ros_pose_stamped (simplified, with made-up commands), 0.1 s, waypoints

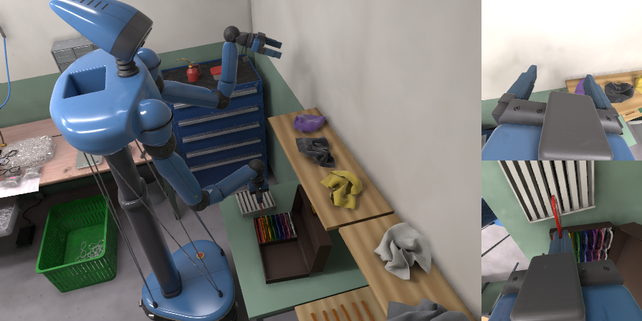R 452 -63 122, 0 0 -100, 100 -8 0, 4. L 676 234 743, 87 -32 -37, -35 -94 0, 94. Base. Camera 167 -1256 1463, 13 74 -66, 96 -26 -9
right_pose: {position: {x: 0.4524, y: -0.0628, z: 0.1217}, orientation: {x: -0.734, y: -0.679, z: -0.002, w: 0.001}}
right_gripper: {position: 0.0039}
left_pose: {position: {x: 0.6756, y: 0.2344, z: 0.7428}, orientation: {x: 0.815, y: -0.146, z: 0.551, w: 0.099}}
left_gripper: {position: 0.0940}
base: {forward: 0.0000, left: 0.0000, turn_left: 0.000}

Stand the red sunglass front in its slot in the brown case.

right_pose: {position: {x: 0.4246, y: -0.1279, z: 0.1217}, orientation: {x: -0.750, y: -0.661, z: -0.001, w: 0.000}}
right_gripper: {position: 0.0049}
left_pose: {position: {x: 0.6759, y: 0.2341, z: 0.7426}, orientation: {x: 0.816, y: -0.146, z: 0.551, w: 0.099}}
base: {forward: 0.0002, left: 0.0000, turn_left: 0.000}
